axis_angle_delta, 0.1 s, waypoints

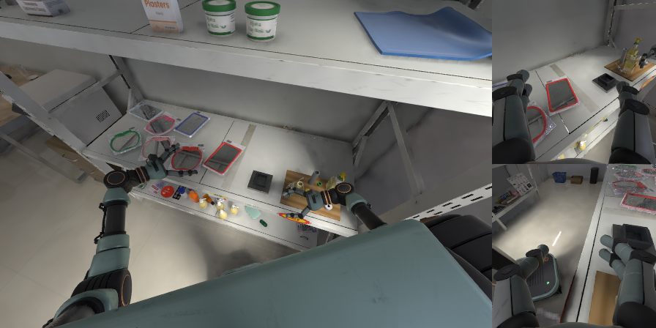R 359 -274 119, 22 87 -44, 97 -24 1, 78, tips 0 -48 145, 12 47 146, -12 47 146. L 599 121 282, 42 -87 -25, -91 -40 -14, 126, tips 0 75 145, 12 -74 147, -12 -74 147. Base. Camera 124 -20 833, 57 -15 -81, -25 -97 0

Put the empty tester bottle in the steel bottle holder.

right position: 0.4 -1.4 0.8; rotation: -0.51 0.79 -0.33 17.9; gripper: 7.8; thumb: 0.0 -0.1 0.1; index: 0.0 0.0 0.0; middle: 0.0 0.0 0.0
left position: 0.0 0.0 0.0; rotation: -0.52 -0.85 0.04 0.1
base: 0.0 -0.1 0.1
